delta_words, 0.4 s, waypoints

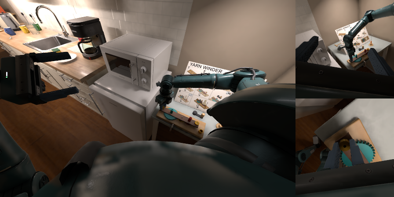R 102 532 396, 1 100 1, 78 -1 62, 22. L -223 159 238, 89 7 44, 39 38 -84, 110. Base. Head -28 49. Camera 1419, 0 75 66, 100 0 0

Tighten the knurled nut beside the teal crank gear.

R right 1 away 1 cw 18 close 6 L right 0
